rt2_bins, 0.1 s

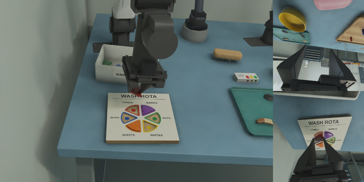R 382 -311 66, 14 -10 -99, 2 100 -9, 29. L 310 318 121, 62 -15 -77, 25 97 1, 75. Camera 897 -433 484, -76 18 -63, 19 98 7

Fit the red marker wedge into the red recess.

0 129 128 123 128 130 125 174 128 128 128 128 128 128 0
